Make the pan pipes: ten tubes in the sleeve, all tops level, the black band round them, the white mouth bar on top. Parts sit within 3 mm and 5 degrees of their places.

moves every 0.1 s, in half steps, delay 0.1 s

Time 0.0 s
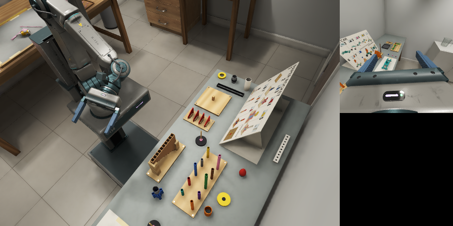C555 R417656349464519409407482533110e380598448

hold
R500492500
R500482500
R500476500
R500478500
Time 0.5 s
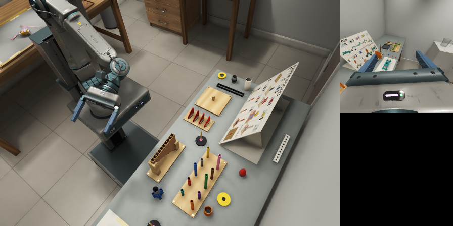C555 R417654349464519409407482533110e380598449

R500484500
hold
hold
hold
B501500502
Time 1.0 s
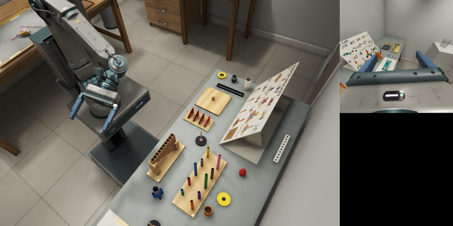C555 R417651349464519409407482533110e378599451

B502500508
B504500517
B506500526
B508500534
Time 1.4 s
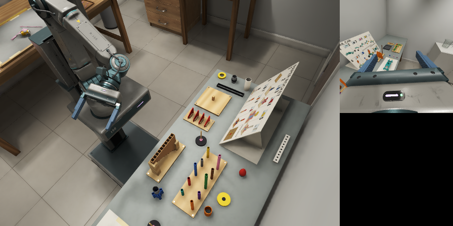C555 R420651349467519408406482530110e378599450

R502500499 B510500541
B512501548
B514501554
B516501560
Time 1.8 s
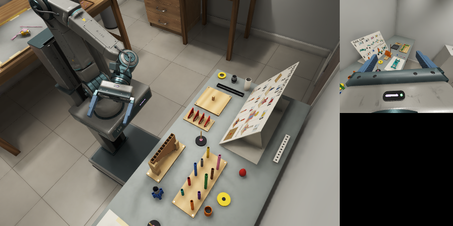C555 R435651352479519404403482518110e380598448

B517501565
B518501571
R501500502 B519501576
B520502580
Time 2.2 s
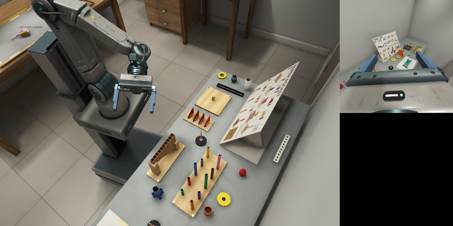C555 R457651361498519402402482499110e385598443

B521502583
B522502584
B522502584
B522502585
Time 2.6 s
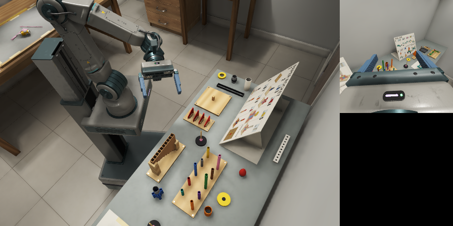C555 R481651377522519404405482475110e391598440

B521502585
B521502583
B521502581
B521502578
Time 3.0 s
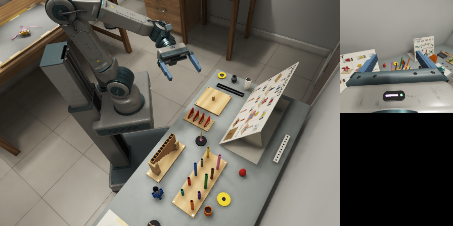C555 R501651399545519413414482452110e398598437

B519502575
B518502570
B517502565
B516501559
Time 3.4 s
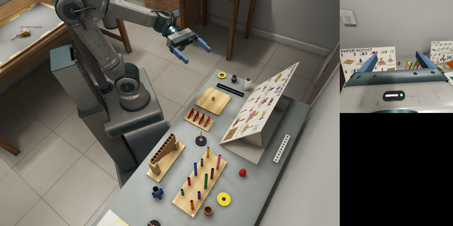C555 R514651422563519425427482434110e405598436

B514501554
B512501548
B510501542
B508501533
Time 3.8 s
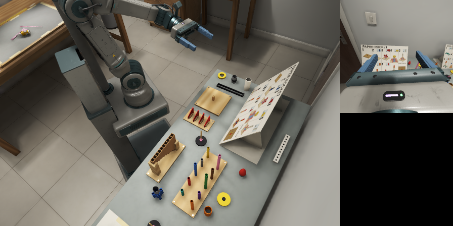C555 R519651440574519435438482424110e410598437

R499500498 B506501525
B504501518
R501500498 B502501510
B499501504
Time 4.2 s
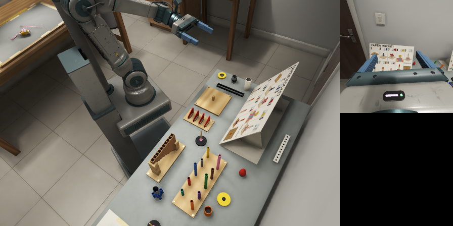C555 R521651447578519441443482420110e412598438

B492501501
B484501501
B475501502
B466500505
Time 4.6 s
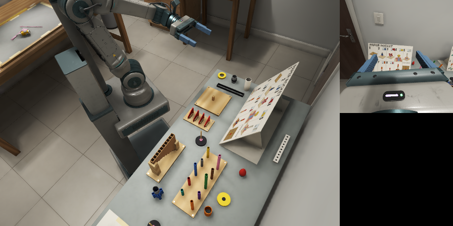C555 R518651444578519440443482420110e409598436

B458500507
B452500507
B446500506
B440499506
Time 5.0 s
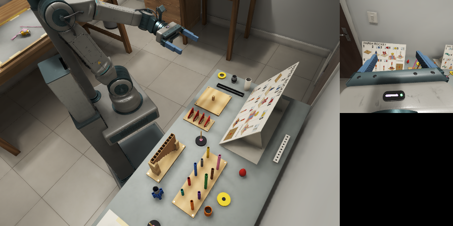C555 R502651434578519440443482420110e395598427

B435499506
B432499504
B430499503
B428499503
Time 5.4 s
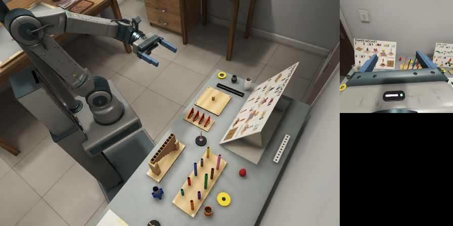C555 R479651419578519441443482420110e373598412

B428499502
B428499501
B430499501
B433499500
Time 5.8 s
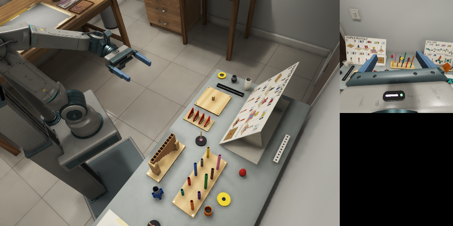C555 R453651403579519441444482419110e347598395

B438499499
B442499499
B448499498
R500500500 B454500498
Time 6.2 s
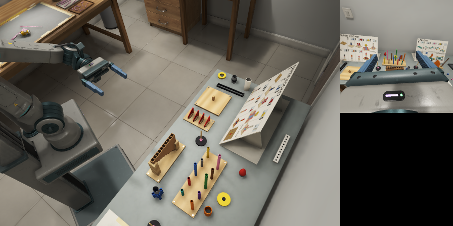C555 R431651389579519441444482419110e325598379

B462500498
B470500499
B478500500
B486500500
